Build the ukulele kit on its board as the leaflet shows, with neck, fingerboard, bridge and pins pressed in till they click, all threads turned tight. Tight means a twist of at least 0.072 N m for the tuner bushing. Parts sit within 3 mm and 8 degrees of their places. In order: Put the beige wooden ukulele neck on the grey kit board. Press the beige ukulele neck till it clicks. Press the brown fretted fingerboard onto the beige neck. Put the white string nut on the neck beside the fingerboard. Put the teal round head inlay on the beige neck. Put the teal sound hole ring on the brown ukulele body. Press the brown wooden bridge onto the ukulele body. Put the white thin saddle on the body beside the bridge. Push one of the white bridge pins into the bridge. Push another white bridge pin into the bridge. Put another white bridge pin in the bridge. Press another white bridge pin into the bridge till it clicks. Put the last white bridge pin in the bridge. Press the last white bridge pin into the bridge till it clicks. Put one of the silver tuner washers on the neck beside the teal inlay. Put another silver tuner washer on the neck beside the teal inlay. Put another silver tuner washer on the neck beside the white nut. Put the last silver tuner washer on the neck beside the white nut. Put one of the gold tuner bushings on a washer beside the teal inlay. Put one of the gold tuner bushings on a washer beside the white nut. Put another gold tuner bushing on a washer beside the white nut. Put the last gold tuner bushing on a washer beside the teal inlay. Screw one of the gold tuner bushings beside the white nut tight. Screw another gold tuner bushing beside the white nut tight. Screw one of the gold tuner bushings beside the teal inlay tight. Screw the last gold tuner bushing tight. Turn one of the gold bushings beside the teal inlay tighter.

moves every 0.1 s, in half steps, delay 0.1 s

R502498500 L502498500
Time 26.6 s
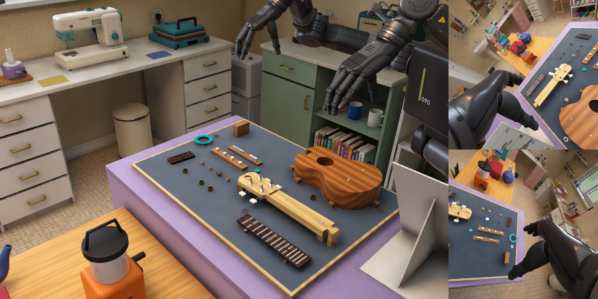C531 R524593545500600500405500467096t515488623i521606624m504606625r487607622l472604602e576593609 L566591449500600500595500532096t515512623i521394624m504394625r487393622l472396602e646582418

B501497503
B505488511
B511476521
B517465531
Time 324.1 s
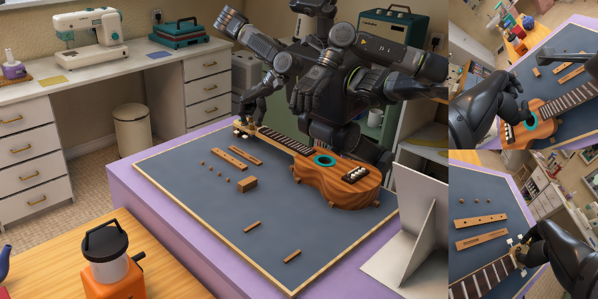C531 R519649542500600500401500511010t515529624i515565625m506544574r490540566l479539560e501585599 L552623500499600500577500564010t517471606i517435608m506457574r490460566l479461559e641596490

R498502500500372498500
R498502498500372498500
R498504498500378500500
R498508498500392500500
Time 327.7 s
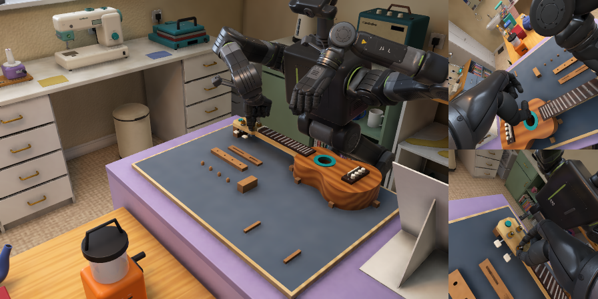C531 R520652542499600500559500581002t515534624i516557625m506545563r490543556l478542551e495603592 L552623500499600500577500564010t517471606i517435608m506457574r490460566l479461559e641596490

R498500498500630500500
R498502498498628498500
R498502498498630498500
R498500498496628498500
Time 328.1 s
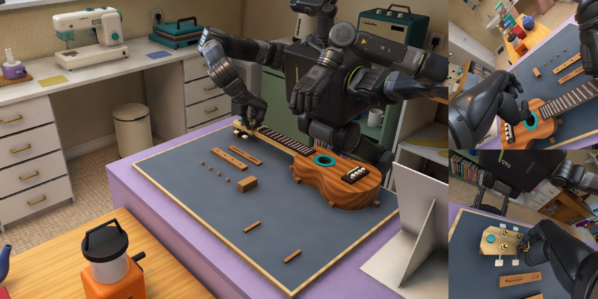C531 R520652541499600501600501507002t515534624i516557625m506545563r490543556l478542551e483602609 L552623500499600500577500564010t517471606i517435608m506457574r490460566l479461559e641596490

R498500498498618498500
R498500498496602500500e497432592
R498500498496578500500
R498500498496556500500t503513496i502489496
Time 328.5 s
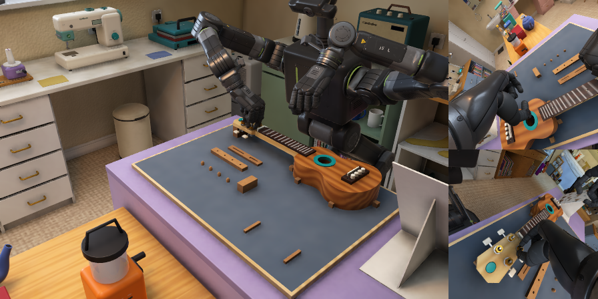C531 R520652541500600501581501441002t515534624i516557625m506545563r490543556l478542551e480592625 L552623500500600500577500564010t517471606i517435608m506457574r490460566l479461559e641596490

R498500498498532500500t501505499i500495499
R498498496t500499500i500501500
R498496496i500501500
R498496498t500501500i500499500
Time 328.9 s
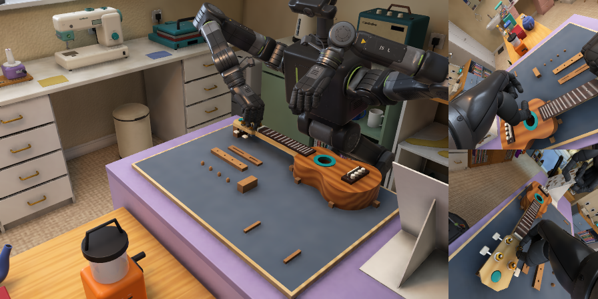C531 R520651541500600500571500430005t515532624i516558626m506545563r490543556l478542551e481589628 L552623500499600500577500564010t517471606i517435608m506457574r490460566l479461559e641596490

R498494500500484500500t500501500i500499500
R498494502500464500500t500499500i500502500
R496494500500438500500t500496499i499505499
R496496498500418500500t500497500i499506500m500500502r500499502l500499501
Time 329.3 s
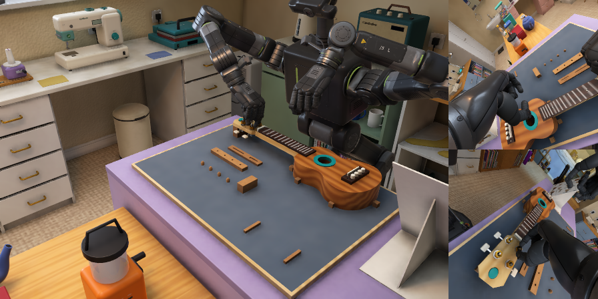C531 R520650542500600500581500442005t515532624i516559626m506545563r490543556l478542551e481591627 L552623500499600500577500564010t517471606i517435608m506457574r490460566l479461559e641596490

R498498498502398500500i499505500m500498504r500499504l500499503
R500500498502382500500m500499508r500497505l501498506
R500502498502372500500t501499500m500499504r500499506l500499504e543528400
R498504498500370500500m500500502
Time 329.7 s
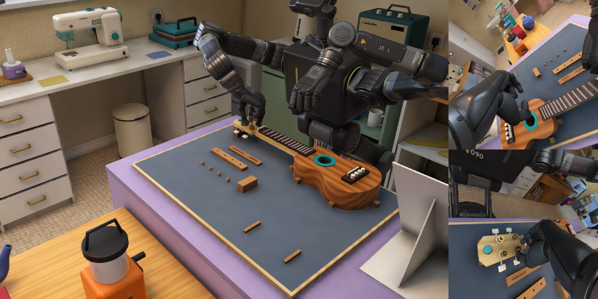C531 R520649542500600500600500508010t514529624i515565625m506544569r490540560l478540555e481601612 L552623500499600500577500564010t517471606i517435608m506457574r490460566l479461559e641596490

R498502498502372502500m500500502r500501503l500500502
R496502498502374502500r500500502e566492424
R496502498502380502500r500500502e579446446
R496502498500384502500m500500502r500500502l500500502e590408467 Le508504502
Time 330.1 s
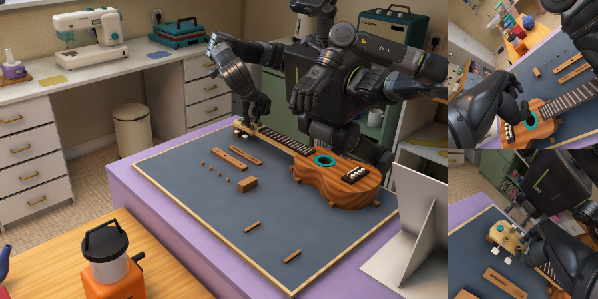C531 R520649542501600500551500586011t515528624i515565625m506544571r490540565l478540557e497602591 L552623500500600500577500564010t517471606i517435608m506457574r490460566l479461559e641596490

R496500500500384502500m500500502e585404484
R496504500502378502500m500500502e560432497
R494502498502374502500m500500502l501499501
R494504498500370500500e491478520
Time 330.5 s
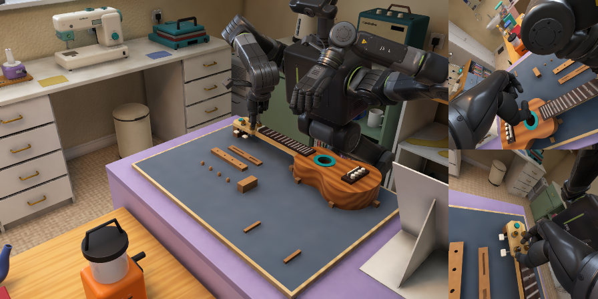C531 R520649542500600500482500598011t515528624i515565625m507543573r490541566l478540559e508591588 L552622500499600500577500564010t517471606i517435608m506457574r490460566l479461559e641596490

R494504498500372500500e464496532
R494502496500372500500
R496500496500370500500e473458557
R498498496500370500500e480438573
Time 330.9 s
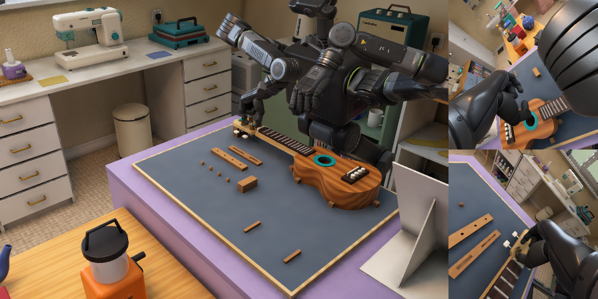C531 R519649542500600500408500540011t515528624i515565625m507543574r490541566l479539560e502588596 L551623500499600500577500564010t517471606i517435608m506457574r490460566l479461559e641596490

R500500500500372500500
R498504500500372500500
R496504498500372498500
R496504498500372498500
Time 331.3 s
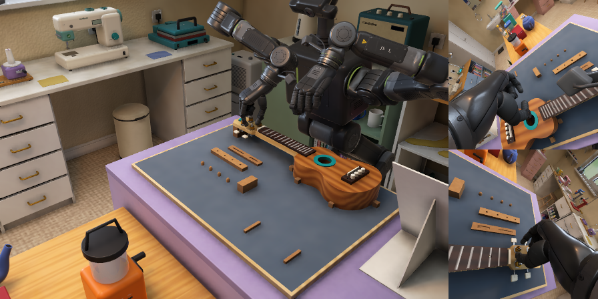C531 R519649541500600500411500455011t515528624i515565625m507543574r490541566l479539560e491585611 L552623500499600500577500564010t517471606i517435608m506457574r490460566l479461559e641596490

R498504498500378498500
R498508498500394500500
R498512498500414500500
R498516498500436498500
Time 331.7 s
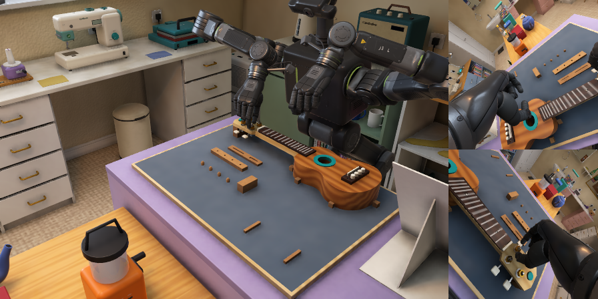C531 R519650542499600500464500407011t515528624i515565625m507543574r490541566l479539560e478596626 L552623501499600500577500564010t517471606i517435608m506457574r490460566l479461559e641596490

R498514498500458498500t500504500i501495500
R498510498500478498500
Rt500504500i501495500
R498502498500500498500t499504500i500495500
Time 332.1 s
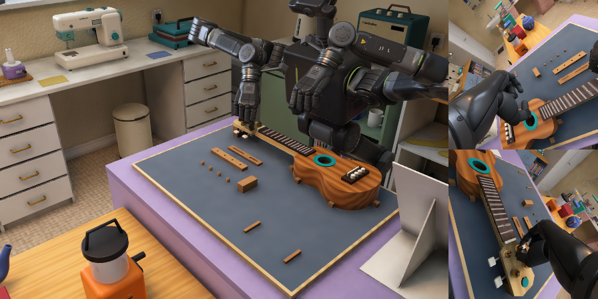C531 R519652542500600500483500401005t515532624i516561626m507543574r490541566l479539560e475600629 L552623500499600500577500564010t517471606i517435608m506457574r490460566l479461559e641596490

R498502498500504500500t500503500i500495500
Rt500499500
Rt501504499i501495498r500500499
Rt501510497i502490496m500500497r500500497l500500498
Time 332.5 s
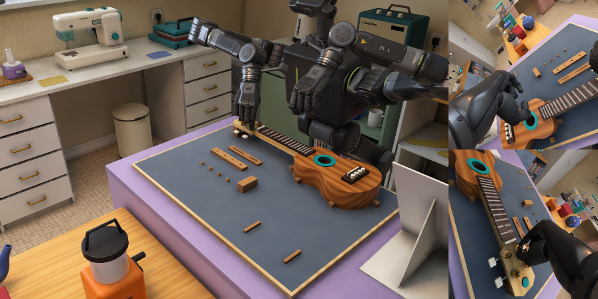C531 R519651541499600500481500402003t515533624i516558626m507543574r490541566l479539560e475600628 L552623500499600500577500564010t517471606i517435608m506457574r490460566l479461559e641596490

Rt501515495i502487494l501500497
Ri502487495m500500497r500500497
Ri502487495m500500497r500500497l501501497
R498502498500508500500m500500497r500500497
R496502498500526500500i502486495m500500497r500500497l500500498
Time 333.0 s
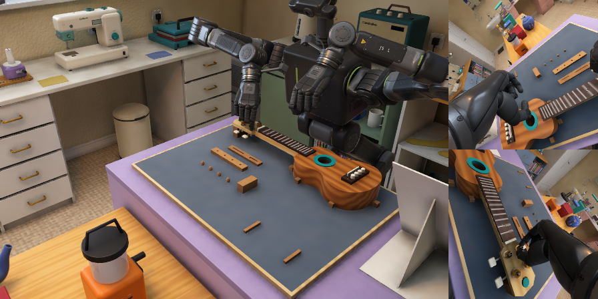C531 R519652542499600500481500402001t515534624i516557625m507544570r490540562l479539556e475600628 L552623500499600500577500564010t517471606i517435608m506457574r490460566l479461559e641596490

R496500498500550500500m500500497r500500497l500500498e525458477
R496500498500574500500
R496502498500596500500m500500497r500501497l500501498
R496502498500614500500e570440418
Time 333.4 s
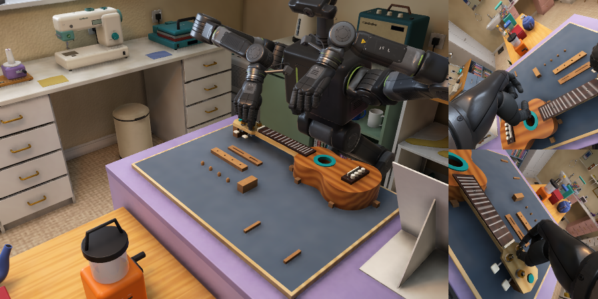C531 R519652542500600500446500416001t515534624i516557625m507544567r490540559l479540553e482593620 L552622500499600500577500564010t517471606i517435608m506457574r490460566l479461559e641596490

R496502498500624500500m500500497l500501498
R496502498500628500500
R498502498500628500500t502514496i502488496m500501498r499501499l500501499e582474416
R498500498500632500500e570494422
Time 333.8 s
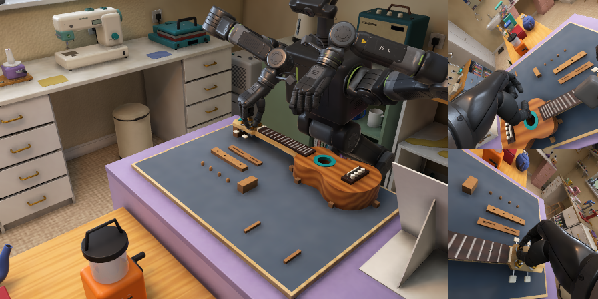C531 R519652542500600500402500483002t514533624i516557625m507544564r490541557l478541551e496587603 L552623500499600500577500564010t517471606i517435608m506457574r490460566l479461559e641596490

R498500498500630500500e544528430
R498504500502630498500
R498504500502630498500e538514458
R500502500500630500500e545488472
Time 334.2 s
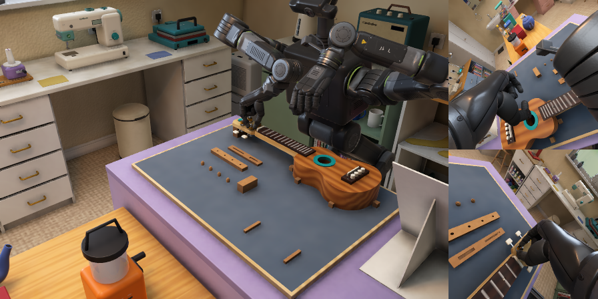C531 R519652542500600500423500564002t514534624i516557625m507545563r490542556l478542551e503593591 L552623500499600500577500564010t517471606i517435608m506457574r490460566l479461559e641596490

R500502498500622502500e533488482
R500502498500606500500
R498502498500586498500
R498502498498564498500e480508507
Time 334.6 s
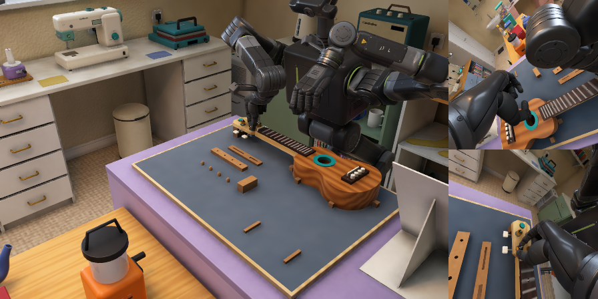C531 R519652542499600500491500600002t515534624i516557626m507545563r490542556l478542551e507594588 L552622500499600500577500564010t517471606i517435608m506457574r490460566l479461559e641596490

R498502498498542500500t501508498i501492498r500501500
R498502498t500501500i500499500r500500499
R498500498500506498500t500499500i500501500r500499500
Rt500499500i500502500r500499500
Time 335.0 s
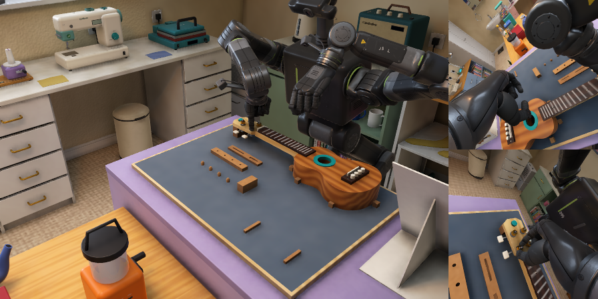C531 R519652542499600500516500599003t514533624i516558626m507545563r490542556l478542551e505595588 L552623500499600500577500564010t517471606i517435608m506457574r490460566l479461559e641596490

Rt501498500i500502500
Rt500498500i499503500r500501500
hold
Rt500500499i499503500m500500502r500500503l500499501
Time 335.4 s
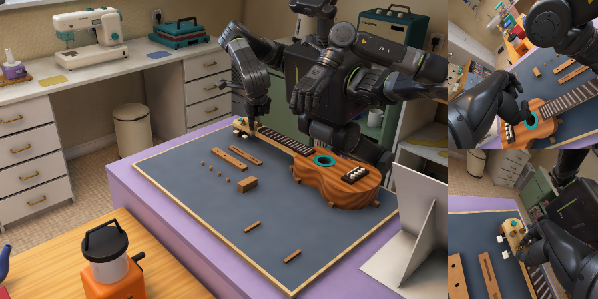C531 R520651542500600500516500599007t515530624i515561626m507545563r490542556l478542551e505596588 L552623500499600500577500564010t517471606i517435608m506457574r490460566l479461559e641596490

Rt500501500m500499507l501498505
Rm500500506r500499507l500499504
R496504498502496500500m499500503l500499503
R496508498508490500500m499498504l500500502e528476493
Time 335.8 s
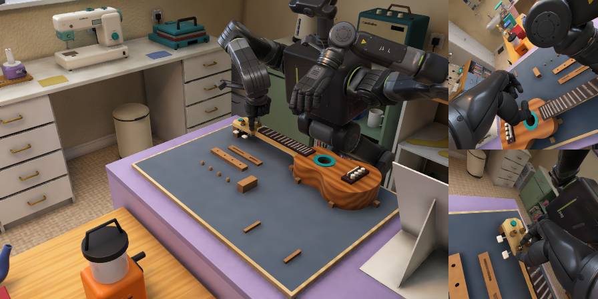C531 R520651542500600500515500599007t515531624i515563626m507544569r490541563l478540555e505596588 L552623500499600500577500564010t517471606i517435608m506457574r490460566l479461559e641596490

R496510498510488499500m500498504r500500502e540468490
Rm500500505r500500502l501500502e530470496
R496506498m500501502
Ri500500499m500501501l500500502
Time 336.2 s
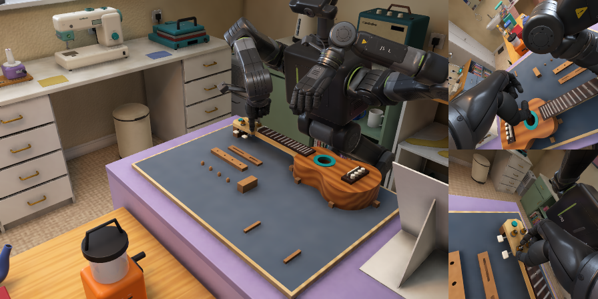C531 R520652542500600505510495599007t515531625i515563626m506543573r490541565l479540557e510593586 L552623500499600500577500564010t517471606i517435608m506457574r490460566l479461559e641596490

Rr500499501
Rt501500500m500500501
hold
Rl501499501
R496504496
R494504494i500500501
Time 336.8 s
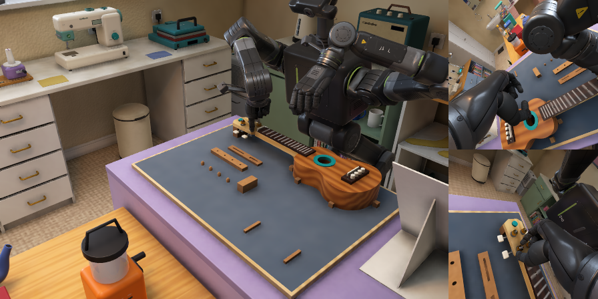C531 R520652542500600505510496599007t514531624i515563625m507543574r490540566l479539559e510593586 L552623500499600500577500564010t517471606i517435608m506457574r490460566l479461559e641596490

Ri500497501
hold
Ri501494500
Ri501492499
Ri501491499
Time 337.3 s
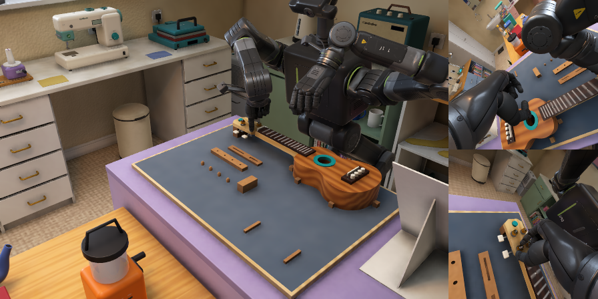C531 R519652542500600505510495599006t515531625i515561627m506543574r490540566l479539560e510593586 L552623500499600500577500564010t517471606i517435608m506457574r490460566l479461559e641596490

Ri501491499
R496506496500500500500t500505499i501492498
Rt502518494i504480491m500500498r500501498l500501498
Rt503530487i506469483m500500497r500500497l500500497
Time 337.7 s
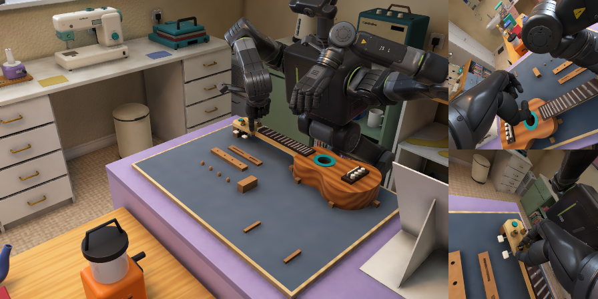C531 R519652542500600505510495599003t515532624i516557627m506543574r490540566l479539560e510593585 L552623500499600500577500564010t517471606i517435608m506457574r490460566l479461559e641596490

Rt504534484i507465480m500500497r500500497l501500497
Rt504534484m500500497r500500497l501500497
R496506498500502498500t504532485m500500497r500500497
R496506496500522498500m500500497r500500497l500500498
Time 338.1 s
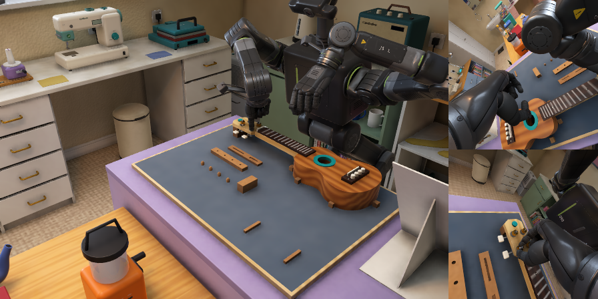C531 R519652542500600505510495599000t515535624i516556626m506543571r490540563l479539556e510593585 L552623500499600500577500564010t517471606i517435608m506457574r490460566l479461559e641596490

R498506496500544500500t505532485m500500497r500500497l500500498e469512514
R498506496500558500500e453522520
R498506496500556498500t508532485m500500497r500501497l500501498e449522527
R498506496500538498500
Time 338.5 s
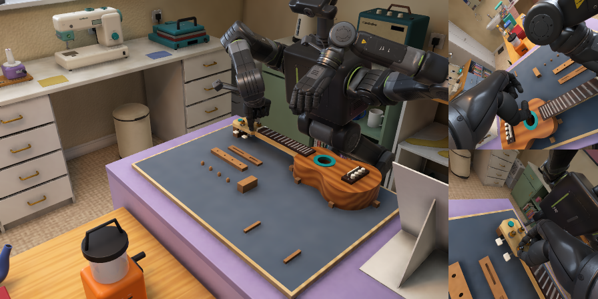C531 R519652542501600505537495593000t512535623i517556626m507543567r490540559l479539553e503598588 L552623500499600500577500564010t517471606i517435608m506457574r490460566l479461559e641596490

Rm500500497
Rt510532485m500501498r499501499l500501499
hold
hold
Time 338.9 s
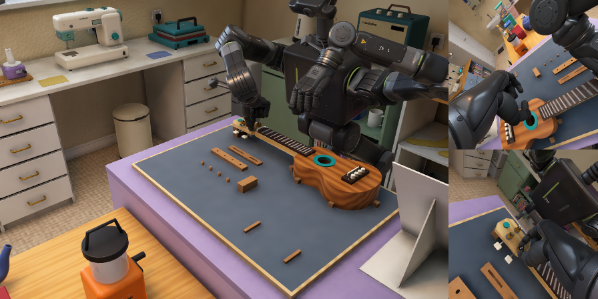C531 R519652542502600505548495588000t511535623i517556626m507544564r490541557l479540552e502599588 L552623500499600500577500564010t517471606i517435608m506457574r490460566l479461559e641596490

R498506496500534498500t511532485i506467482m500501499r500501499l500501499e463512524
R498506496500566498500e440522543
R496506496500586498500
R498506496498584500500
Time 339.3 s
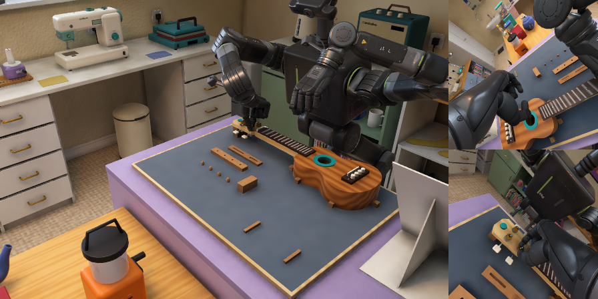C531 R519652542503600504569495572001t512534624i517556626m507545563r490542556l478542551e494603593 L552623500499600500577500564010t517471606i517435608m506457574r490460566l479461559e641597490

R498506496498574500500t512533484r500501500
R498506496498562498500
R496506494500548498500
R496506494500534498500t517533484
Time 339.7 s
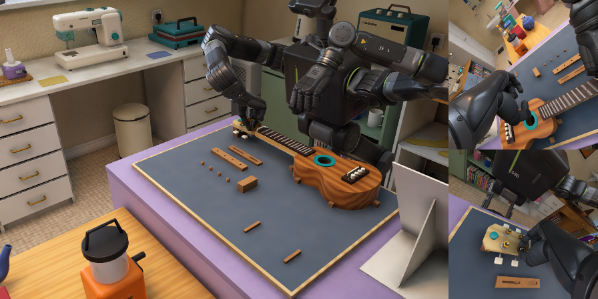C531 R519652542505600502594495534000t508535623i518554625m507545563r490543556l478542551e487601603 L552622501499600500577500564010t517471606i517435608m506457574r490460566l479461559e641597490

R496506494500520500500
R498506494498510500500t519534483i506469482
hold
hold
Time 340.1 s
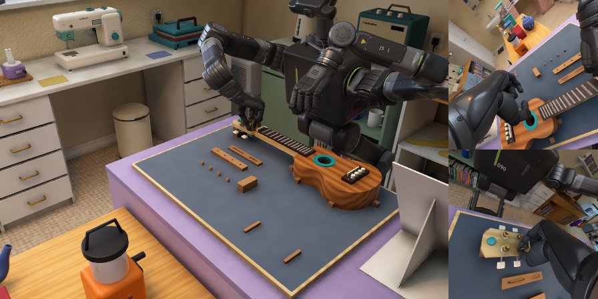C531 R519652542505600502597495524000t508535623i517554625m507545563r490543556l478542551e486600605 L552622501499600500577500564010t517471606i517435608m506457574r490460566l479461559e641597490

R496506492500510500500t521534483i506470483
R496506492500516500500
R496506494498518500500
R496506494498514500500t521535482
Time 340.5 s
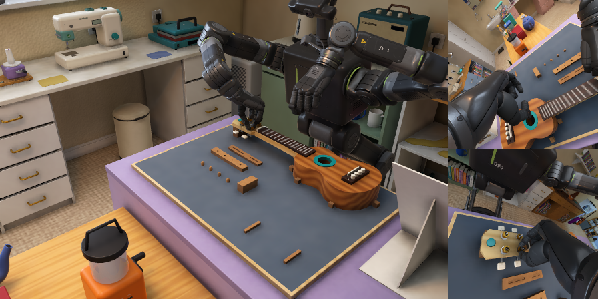C531 R519652542505600502598495518001t509534623i517554625m507545563r490543556l478542551e485600607 L552623501499600500577500564010t517471606i517435608m506457574r490460566l479461559e641597490

hold
R496506494500506500500
hold
Ri506471484
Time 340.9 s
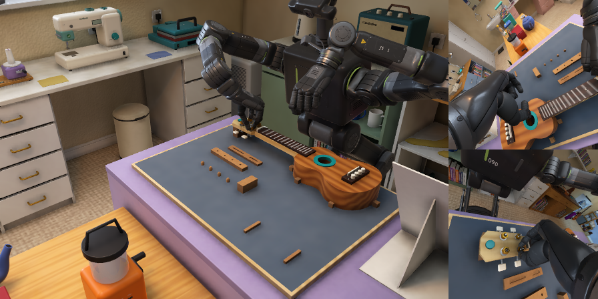C531 R519652542505600501599495514001t509534623i517554625m507545563r490543556l478542551e485599607 L552623500499600500577500564010t517471606i517435608m506457574r490460566l479461559e641597490

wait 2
R496504494t512519494i502484494
Rt500499500i500499500
R496502494i500501500
R496498494500498502500t501500500i500499500
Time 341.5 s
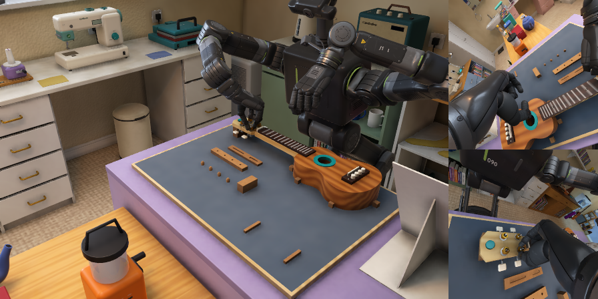C531 R519652542505600501599495513003t508532624i517556626m507545563r490543556l478542551e485599608 L552623500499600500577500564010t517471606i517435608m506457574r490460566l479461559e641597490

R498488496498482506500t501501500i500500499
R500478496497460510500t501500500i500500499
R500474498496436508500t502494500i499507499m500500502r500499502l500499501
R498478498498416504500t504495500i498509500m500498504l500498504
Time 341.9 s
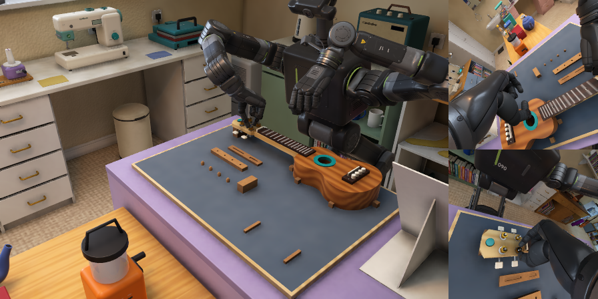C531 R519648541500600499593500536005t509531624i517558625m507545563r490543557l478542551e489598603 L552622500499600500577500564010t517471606i517435608m506457574r490460566l479461559e641597490

R498486498502406502500t505497500m500498508r500498506l501497504
R498492496502400500500m500499504r500499504l501499505
R498498498502398500500t503501501m500500502e570456460
R494500500500394500500m500500502r500500502l500500503e591416471
